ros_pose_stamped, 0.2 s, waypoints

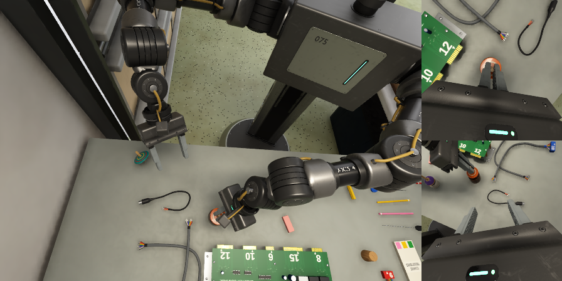R 592 -303 182, 41 45 -79, 82 -56 11, 68. L 654 -116 67, 31 -29 -91, -67 -74 1, 7. Camera 749 -168 724, -43 -11 -90, -42 90 9
right_pose: {position: {x: 0.5924, y: -0.3031, z: 0.1823}, orientation: {x: -0.828, y: -0.458, z: -0.305, w: 0.105}}
right_gripper: {position: 0.0683}
left_pose: {position: {x: 0.6545, y: -0.1157, z: 0.0672}, orientation: {x: 0.912, y: -0.350, z: 0.200, w: 0.082}}
left_gripper: {position: 0.0067}

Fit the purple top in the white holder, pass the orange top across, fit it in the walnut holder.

right_pose: {position: {x: 0.5926, y: -0.3029, z: 0.1825}, orientation: {x: -0.828, y: -0.458, z: -0.306, w: 0.105}}
left_pose: {position: {x: 0.6547, y: -0.1158, z: 0.0609}, orientation: {x: 0.911, y: -0.350, z: 0.200, w: 0.082}}
left_gripper: {position: 0.0005}
